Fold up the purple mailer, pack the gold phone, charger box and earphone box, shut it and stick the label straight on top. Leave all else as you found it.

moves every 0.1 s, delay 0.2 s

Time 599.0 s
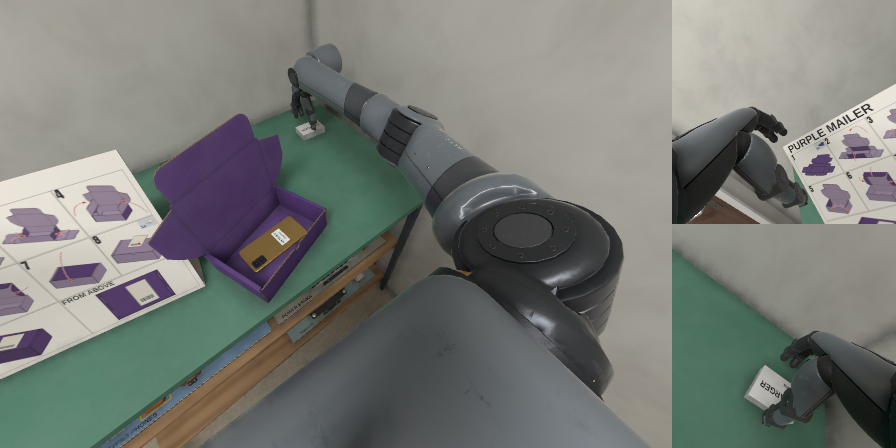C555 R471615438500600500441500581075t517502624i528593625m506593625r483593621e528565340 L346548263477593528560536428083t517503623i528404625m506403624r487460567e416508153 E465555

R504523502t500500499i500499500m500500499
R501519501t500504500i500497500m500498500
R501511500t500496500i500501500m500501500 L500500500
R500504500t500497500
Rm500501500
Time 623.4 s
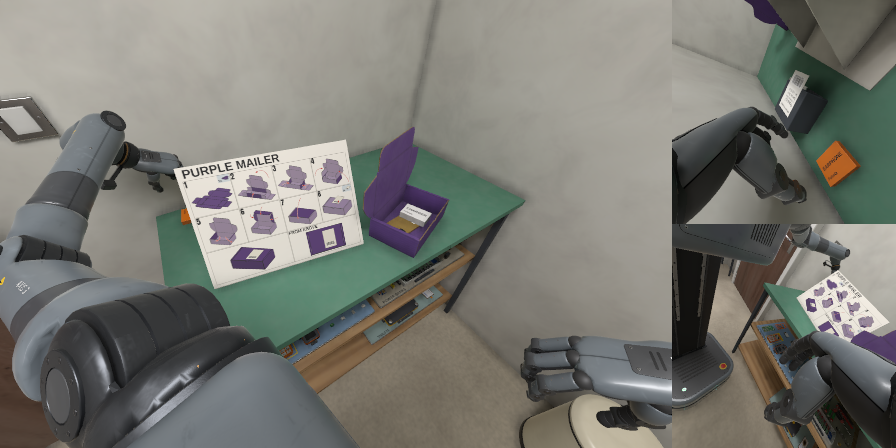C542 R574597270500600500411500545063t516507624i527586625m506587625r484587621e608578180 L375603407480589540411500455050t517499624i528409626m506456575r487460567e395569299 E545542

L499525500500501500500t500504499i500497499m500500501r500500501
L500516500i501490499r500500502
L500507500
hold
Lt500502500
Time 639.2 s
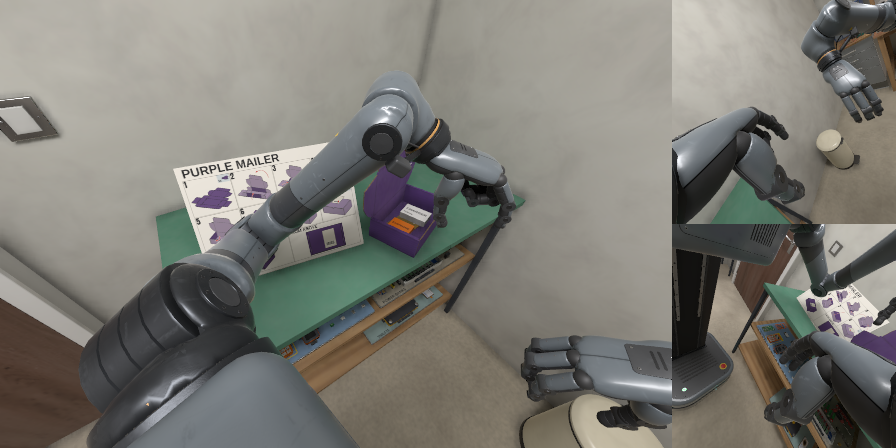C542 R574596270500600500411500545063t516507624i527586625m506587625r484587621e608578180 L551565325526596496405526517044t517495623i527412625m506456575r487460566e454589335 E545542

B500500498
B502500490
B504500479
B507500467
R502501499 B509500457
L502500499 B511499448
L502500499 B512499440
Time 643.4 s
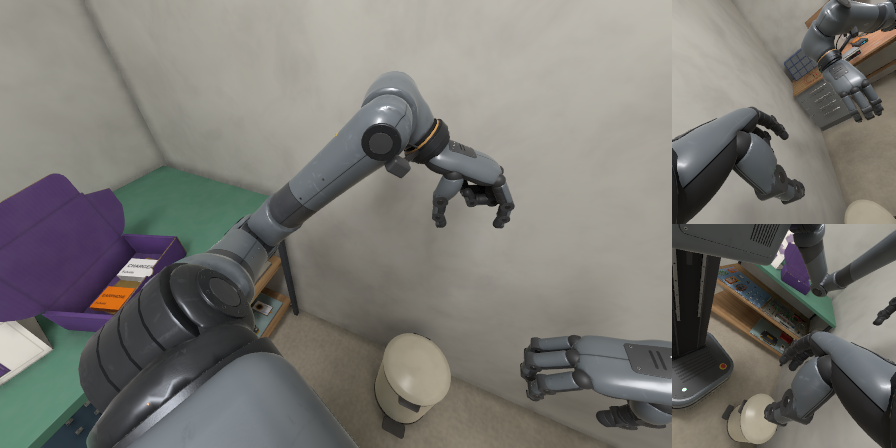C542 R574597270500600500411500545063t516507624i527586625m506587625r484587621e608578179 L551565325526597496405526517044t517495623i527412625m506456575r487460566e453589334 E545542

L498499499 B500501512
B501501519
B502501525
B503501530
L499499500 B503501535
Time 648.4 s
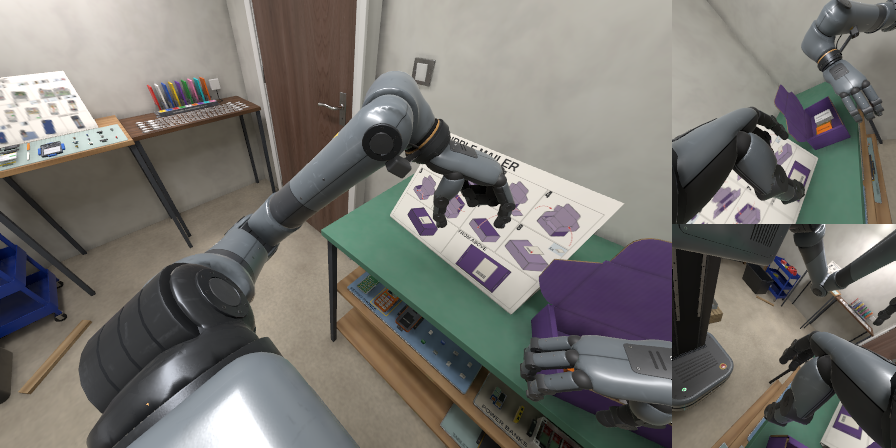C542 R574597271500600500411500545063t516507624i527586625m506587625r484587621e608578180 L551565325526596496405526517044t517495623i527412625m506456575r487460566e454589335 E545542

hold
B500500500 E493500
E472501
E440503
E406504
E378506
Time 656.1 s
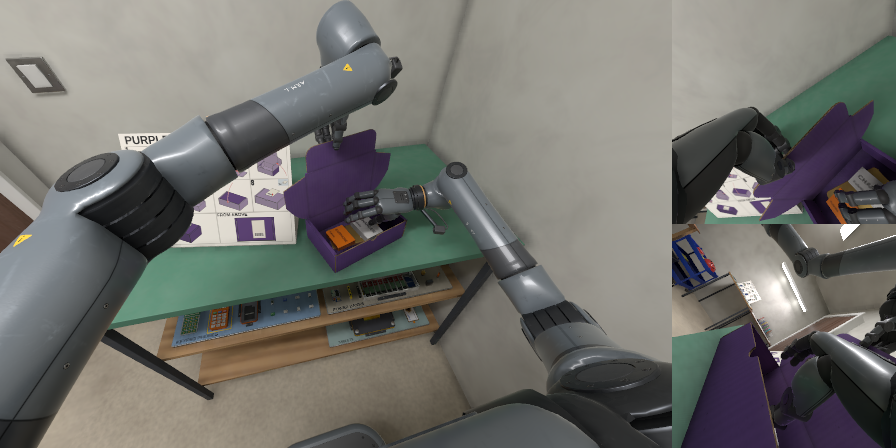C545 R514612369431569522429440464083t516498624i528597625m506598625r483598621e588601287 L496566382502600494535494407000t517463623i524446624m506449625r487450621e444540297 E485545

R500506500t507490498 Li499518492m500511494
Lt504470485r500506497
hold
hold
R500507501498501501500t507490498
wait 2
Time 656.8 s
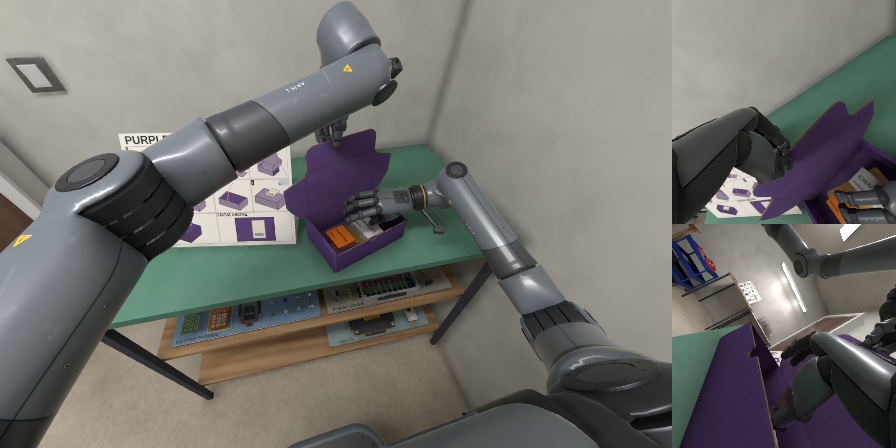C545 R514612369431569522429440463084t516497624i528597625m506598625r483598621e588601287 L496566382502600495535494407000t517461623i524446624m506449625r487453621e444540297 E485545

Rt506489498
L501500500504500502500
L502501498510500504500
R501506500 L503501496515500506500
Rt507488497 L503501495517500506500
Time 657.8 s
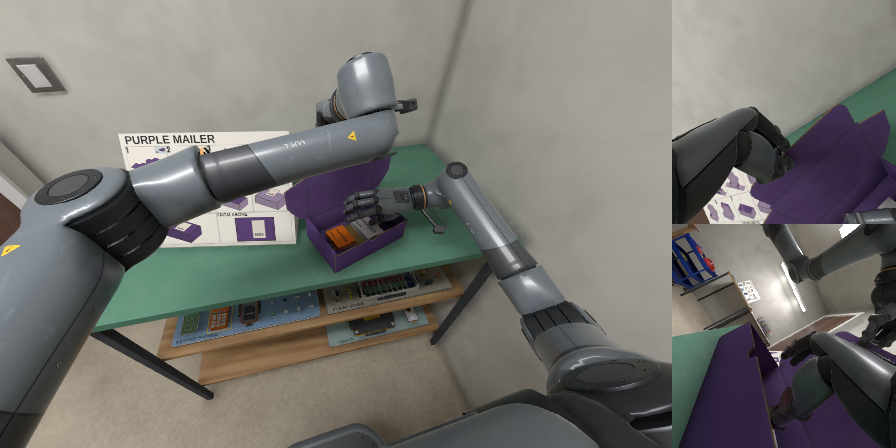C545 R514612369431569522429440464084t517497624i528597625m506598625r483598621e588601287 L497566379489595528533530411000t517460622i524446625m506449625r487452621e435545297 E485545

L505507494513500505500i498519491
L504509495512500504500
L504510495512500504500
L505513494513499505500
L505518494515499506500t504472487i498520490m500512494
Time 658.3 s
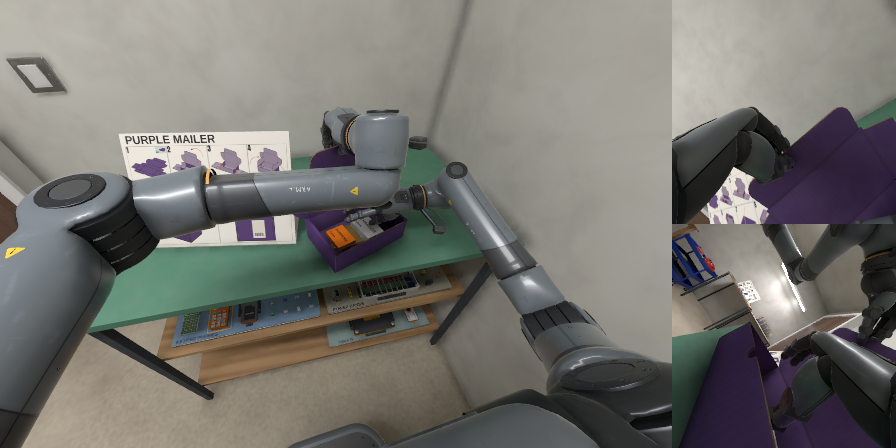C545 R514612369431569522429440464085t517496624i528597625m506598625r483598621e588601288 L499567376481584551529554421000t517460622i524445625m506449625r487451621e432546297 E485545

L505522494514500506500
Rt506489497 L504525497512500505500t504472486i498520491m500512494r501506497
L502527501509499504500e506510500
R500508503 L500528504506499503500e506509500
R500509504t506492498 L500523504504499501500t502486494i499510496m500508497r500504498e505509500
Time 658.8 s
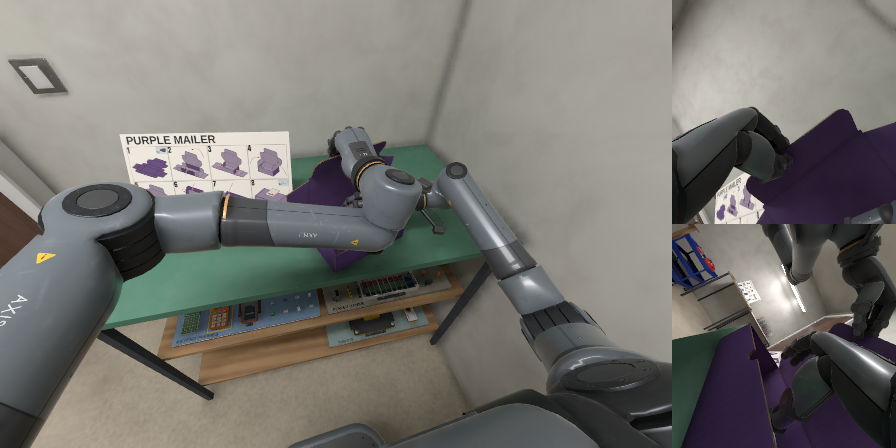C545 R514612370431569522429440464087t517494623i528597625m506598625r483598621e587601289 L502570371474565571523576439000t517457621i524443625m506446626r487448622e434549298 E485545

Rt506493498 L502517500501500500500t500498499i500499500m500501500r500501500e503507500
R500508502t505493498 L502516497t500498499i500497501m500499500r500499500e502507500
Rt505494499 L499519499t500498499i500496501m500498500r500498500e501508500
R499507502t504494499 L496522501t500498498i500497500m500499499r500498500e498509499
Rt504495499 L494523502t501498498i500497499m500500499r500499499e497508499
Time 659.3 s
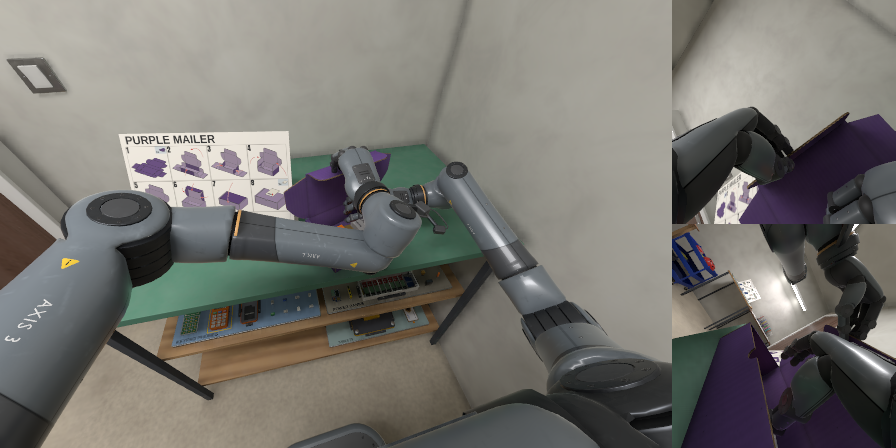C545 R514612370431569522428440464086t518495623i528597625m506598625r483598621e588601288 L503578369472560575521580444003t516462623i524442626m506443627r487447623e436553297 E485545

L492523503t501505499i501492499m500492499r499493499
Rt504495499 L490523505t501513500i501488500m500493496r498483498
L492509500t500521501i501485500m500484495r498479497
Rt503496499 L498488488t500521501i501484500m500481495r498476496
L499473477t500520501i502484500m500478496r499486499
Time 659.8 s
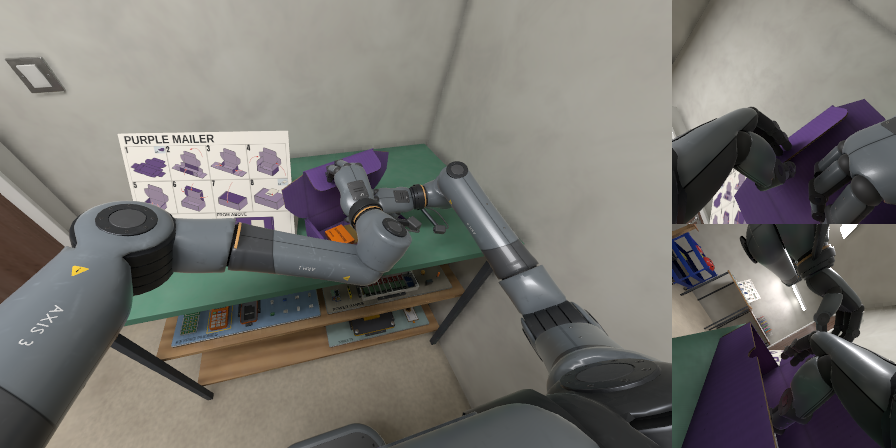C545 R514612369431569522428440464085t518496623i528597625m506598625r483598621e588600287 L501586368472560575521580443024t517472623i525432625m506429626r486432622e435556297 E485545

Rt503496499 L493469470t500518500i502481499m500481499r499485501e485485499
R498505500 L483476467499502501500t500517500i502479498m500487501r499487501e475484497
Rt502497500 L473486468499505503500i501488499m500494503e464487493
R498506500t502498500 L465497473499506504500t500506500r499494500e457490489
L461508479499506504500i500501501
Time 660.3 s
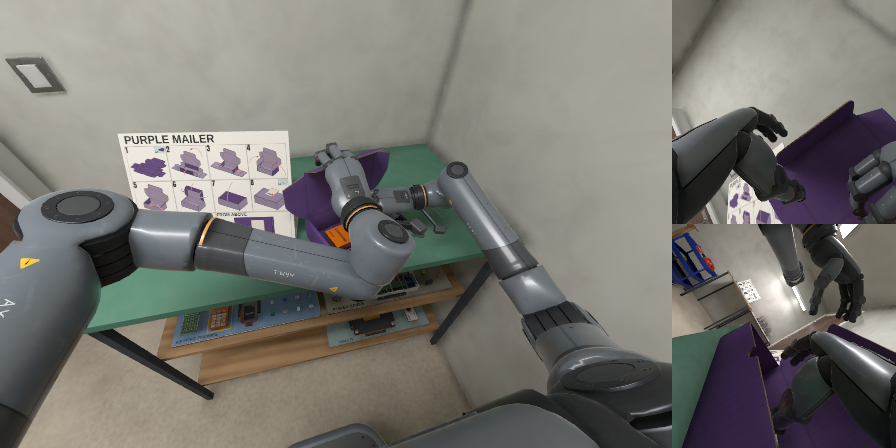C545 R514612369431569522428440465084t518497623i528597625m506598625r483598621e587600287 L496574353474561575519579442081t517501624i528403624m506403623r483406621e427551296 E485545

L457510490498508505500
Rt503498500 L452503507498510506500e445481468
R498506500 L452500524498510506500i500501500e448478464
L458503536498511506500e460482466
L469507542498511506500e476489476
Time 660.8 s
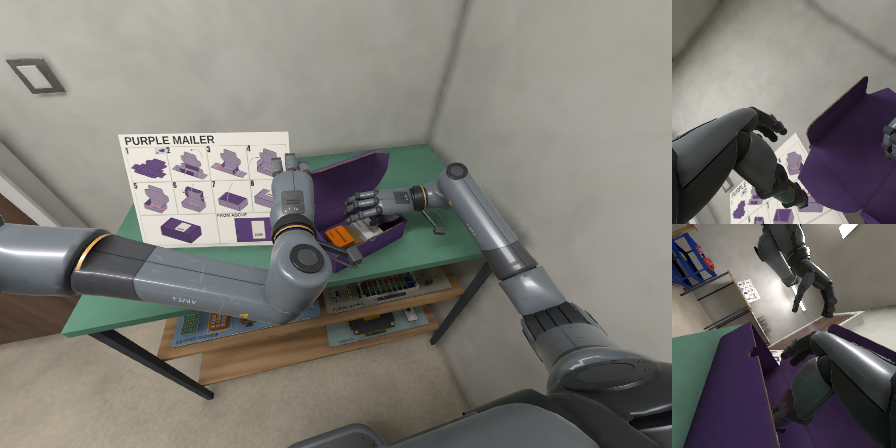C545 R514613369431569522428440465083t517498623i528597625m506598625r483598621e588601287 L475576348480560577502579439086t517504624i528402625m506402624r483402621e401546284 E485545

R499506501t504497501 L480508544498511505500e487492486
L487509538498511505500e493495492
L492508528499512506500e495497494
Rt504494500 L496504517499509504500
Rt504493499 L498502508499505502500
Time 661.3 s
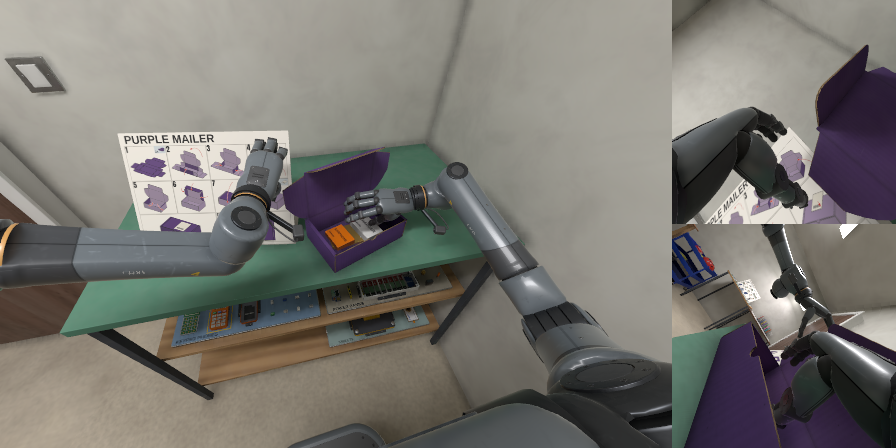C545 R514612369431569522428440465080t517501624i528597625m506598625r483598621e588601287 L462578367490561578481576438085t517504624i528403625m506402624r483402621e388539273 E485545

Rt504492499
R499507501t504491498 L501501502500500500500
hold
Rt504490498
Rt504489498
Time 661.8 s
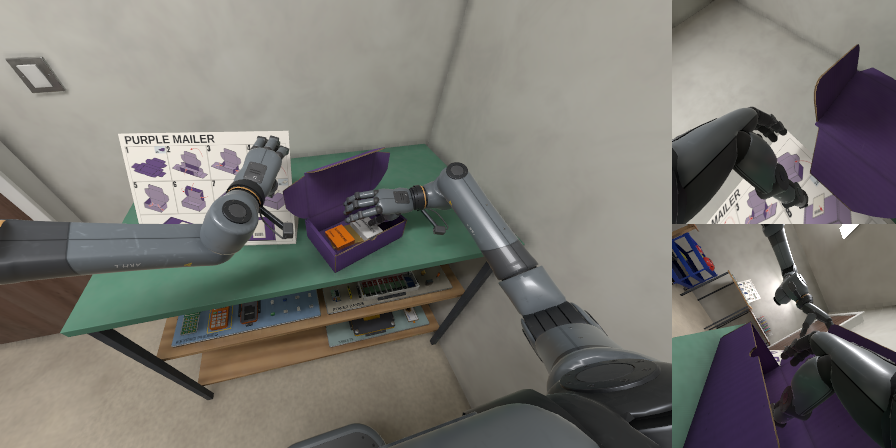C545 R514612369431569522428440464081t517500625i528597625m506598625r483598621e588601287 L462579370493561579475575439085t517504624i528403625m506402624r483402621e387538272 E485545

Rt504488498
Rt504488497 L501502502
Rt504488497 L501502503
Rt504487497
R500507501t504487497
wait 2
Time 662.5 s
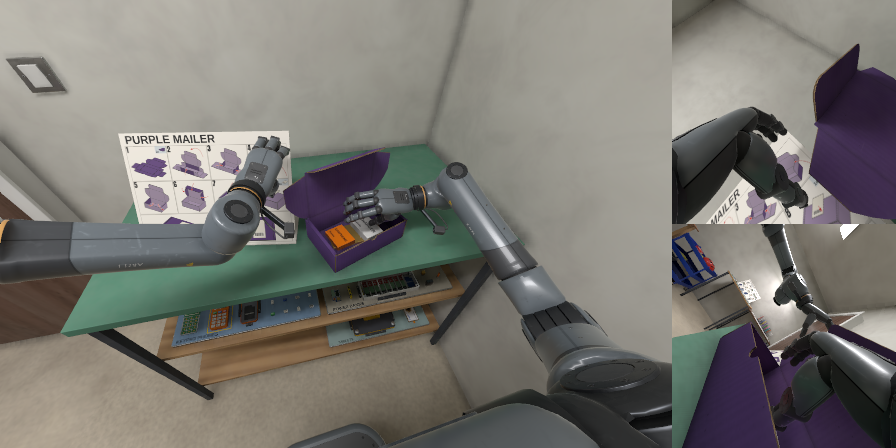C545 R514612369431569522428440464083t517498624i528597625m506598625r483598621e588601287 L462579370493561579475575439085t517504624i528403625m506402624r483402621e388538273 E485545

hold
hold
R500507501t505488497
hold
Rt505489497
hold
Rt505490498
Rt505491498
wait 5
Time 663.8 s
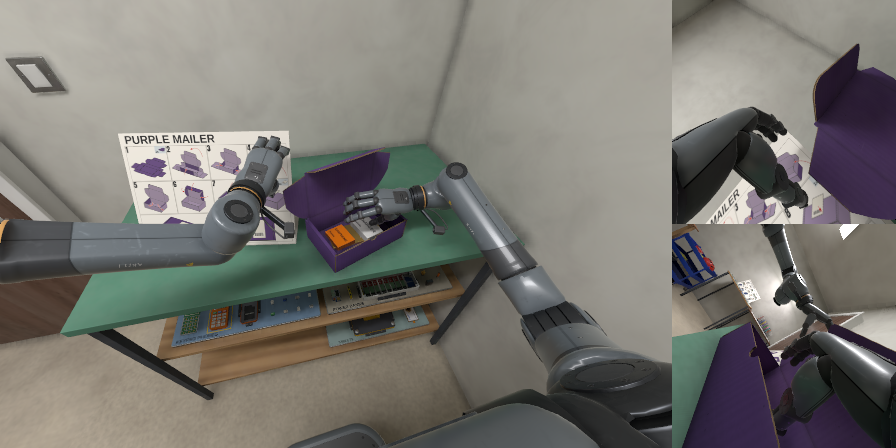C545 R514612369431569522428440464083t517498622i528597625m506598625r483598621e588601287 L462579370493561579475575439085t517504624i528403625m506402624r483402621e388538273 E485545

Rt506490499
hold
Rt506490498
hold
hold
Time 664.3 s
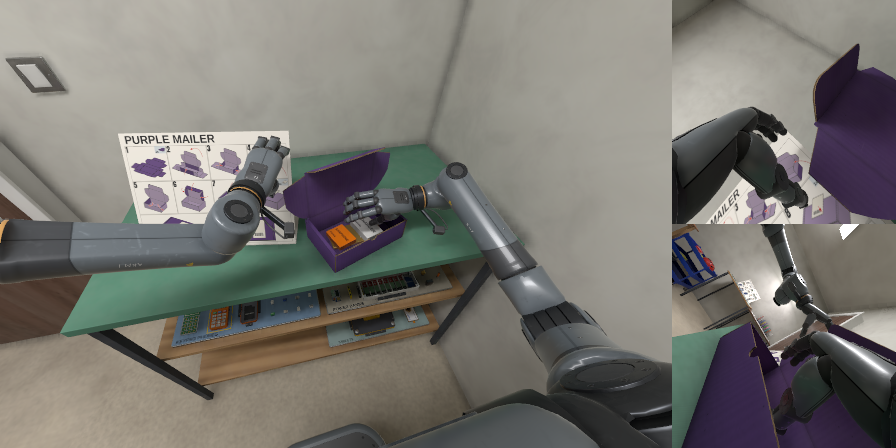C545 R514612369431569522428440464083t517498623i528597625m506598625r483598621e588601287 L462579370493561579475575439085t517504624i528403625m506402624r483402621e388538273 E485545

Rt506491499
Rt506491499 Le498507499
L501501501e493524496
Rt506491498 L500502501e491537494
Rt506490498 Le493542492
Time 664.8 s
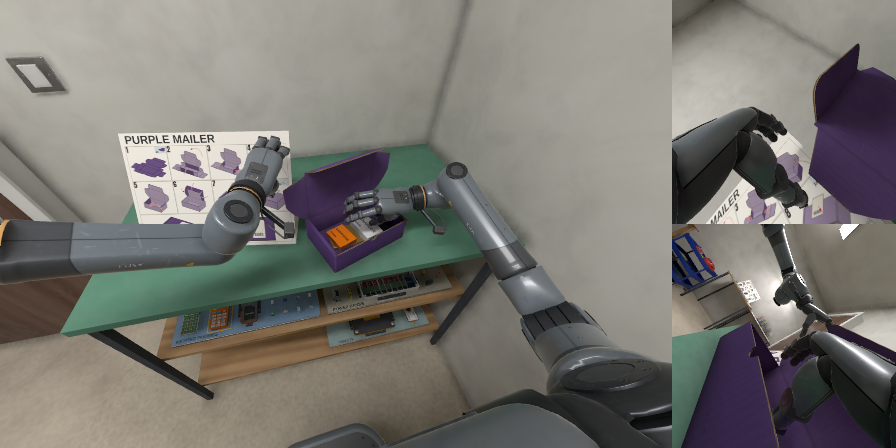C545 R514612369431569522428440464083t517498623i528597625m506598625r483598621e588601287 L462579370493561579475575439085t517504624i528403625m506402624r483402621e387539272 E485545

L500502501e496542492
Le499541492
L501502501500500500500e502544491
Rt505491498 Le505545490
Le509545490
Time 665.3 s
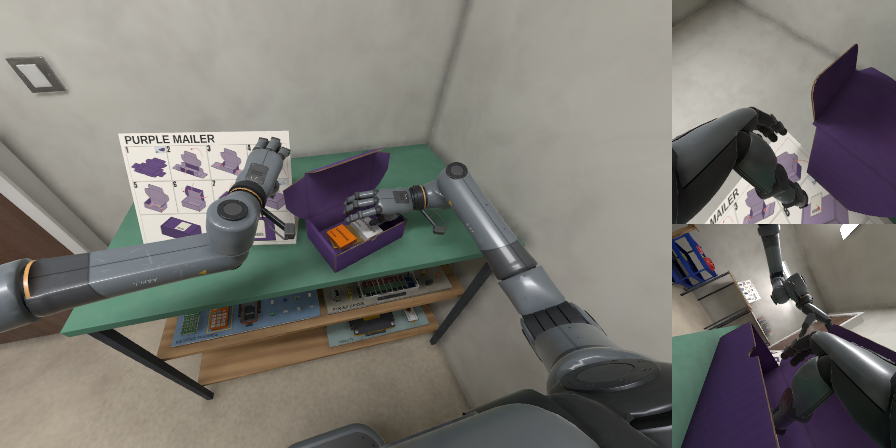C545 R514612369431569522428440464083t517498623i528597625m506598625r483598621e588601287 L462580370493561579475575439085t517504624i528403625m506402624r483402621e385560269 E485545

L501502502500500500500e513545490
Le517545489
Le521544488
L501501501500500500500e525543488
Le529541488
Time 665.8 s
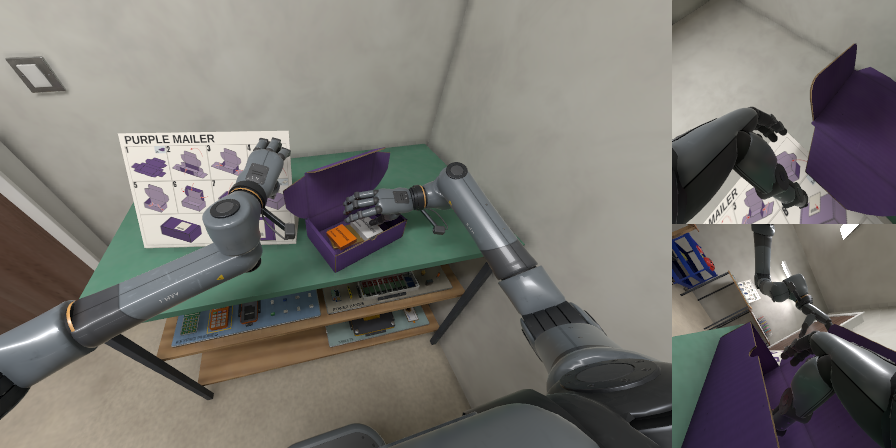C545 R514612369431569522428440464083t517498622i528597625m506598625r483598621e588601287 L462580370493561579475575439085t517504624i528403625m506402624r483402621e390584263 E485545

L501502501e531537489
L501501501500500500500e521523493
Le508508497
L500500501
hold
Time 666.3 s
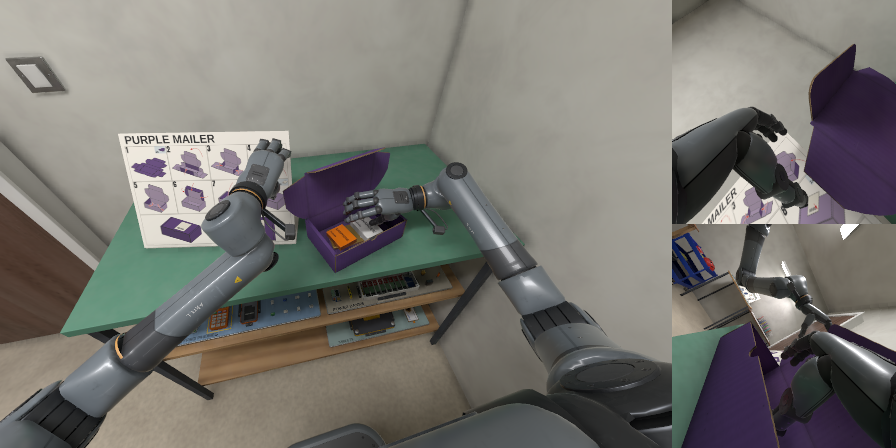C545 R514612369431569522428440464083t517498622i528597625m506598625r483598621e588601287 L462580370493561579475575439085t517504624i528403625m506402624r483402621e404603258 E485545

hold
L508505506
L515509510
L515507503
L511503493
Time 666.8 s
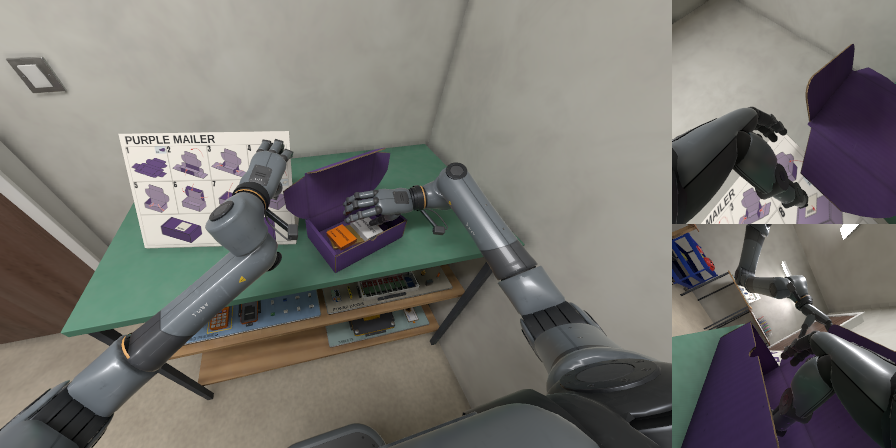C545 R514613369431569522428440464084t517497622i528597625m506598625r483598621e588601287 L464581372493561579475575439085t517504624i528403625m506402624r483402621e405603258 E485545

R500506500 L509502487
L510503487
L512505487
L515506487
L517506490t502499500
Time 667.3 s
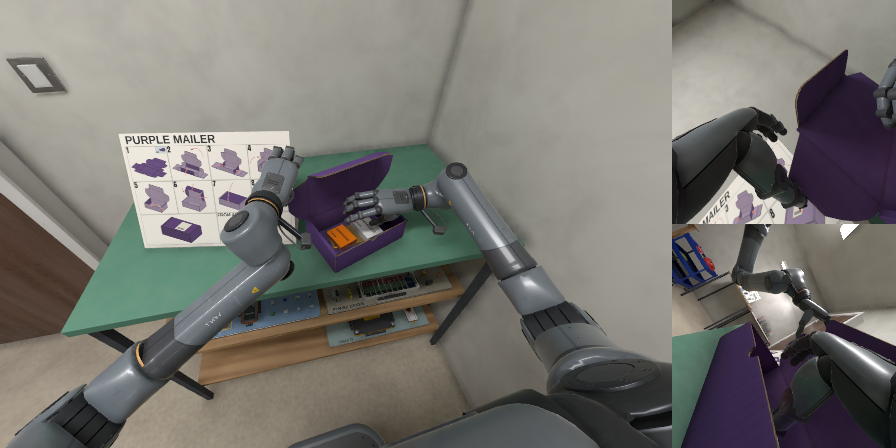C545 R514613369431569522428440464084t517497622i528597625m506598625r483598621e588601287 L470582367493561579475575439085t516504624i528403625m506402624r483402621e409606257 E485545

L519505494
L520504498t504499500e510502506
L520503502
L519502505t505499501
Rt505492499 L520502507
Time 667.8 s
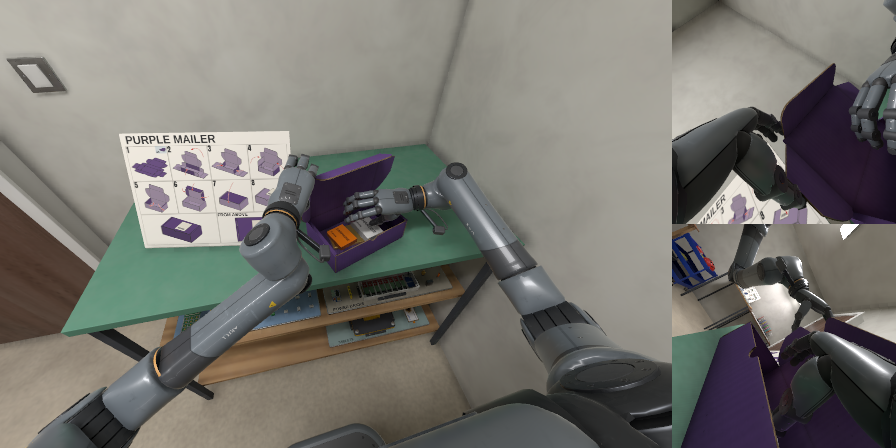C545 R514612369431569522428440464084t517497622i528597625m506598625r483598621e588601287 L479584362493561579475575439086t515505623i528403625m506402624r483402621e413609257 E485545

L523503511
R503504500t505493499 L525503511t503497501
R512490499497502502500 L517494491499503502500t502497501
R524474498497505503500 L507486468498506503500t502496501e487499494
R534466499497506504500t500497500 L508487453498508504500e484501489
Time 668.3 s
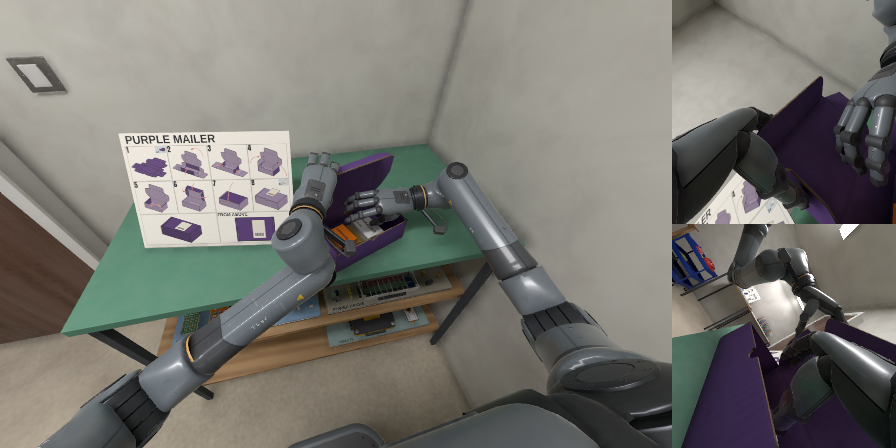C545 R514612369431569522428440464084t517497622i528597625m506598625r483598621e588601287 L489585366493561579475575439087t518506623i528402624m506402624r483402621e422609263 E485545

R539468501498506503500t496503502 L516497451499508504500t500498500e491504488
R541474508498506503500t495505502 L522518469498508504500t499500500i500502501e497506489
R541477516497506503500 L523538492498507504500t498501499e500505491
R538477524497506503500 L522545512498507504500t498502499i500501500
R533476530498506502500 L520543524498508504500i500500499
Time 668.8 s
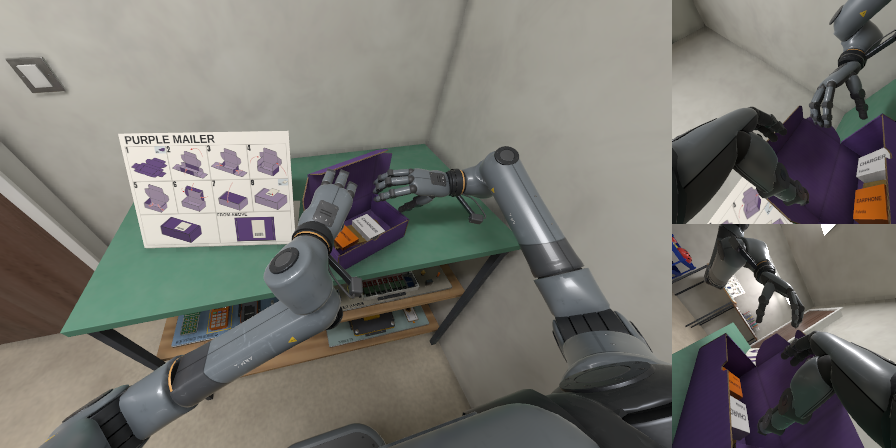C545 R534596371430566527429434475088t518493623i528597625m506598625r483598621e596597283 L497585346499564577461571441084t519503624i528403625m506402624r483402621e417610258 E485545

R525476535498505502500t500501500 L517535534498508504500t499501500i500499500
R518476539498506502500 L515529540498508503500i500499500
R503480543498506502500 L511528537498508503500
R489484545498506502500 L507528529498508503500
R480486545498506502500e476478533 L502524519498508503500e498491511
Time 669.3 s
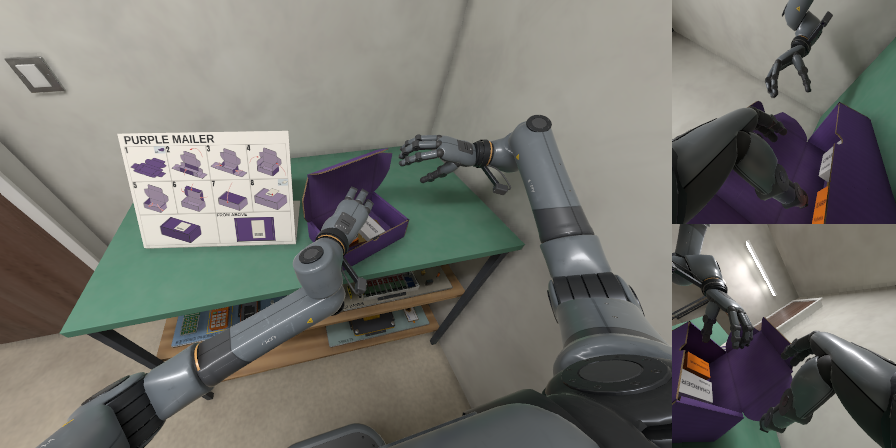C545 R548583389430564531430430486085t517496623i528597625m506598625r483598621e594588293 L508606361505566575448566445085t517504624i528403625m506402624r483402621e420609261 E485545

R476487542498507502500e475477530 L500518511498507503500e495491509
R473493535498507502500 L499509505499504502500e496494505
R471499526498507502500 L500504501500502501500
R475503517498507502500
R481504510499506501500
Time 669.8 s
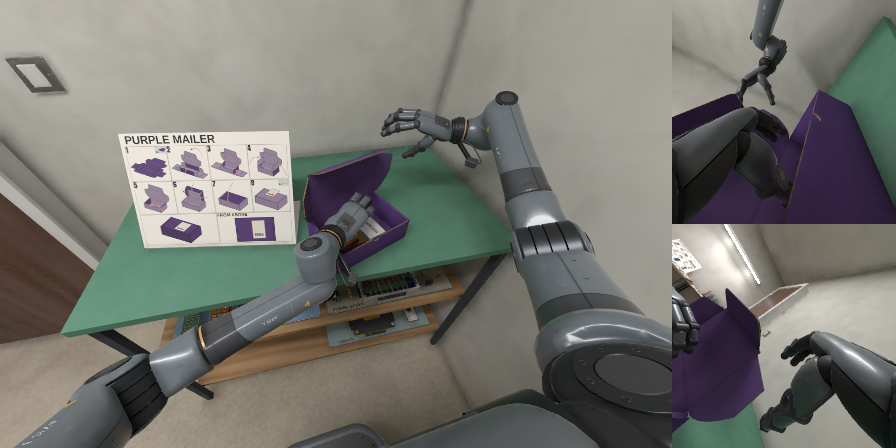C545 R537578410430562535433426497085t517496623i528597625m506598625r483598621e582577310 L510615367509569572439561450084t516503624i528403625m506402624r483402621e421605267 E485545

R490503505500504501500 Lt502503500
hold
Lt503503499
Lt503504499
hold
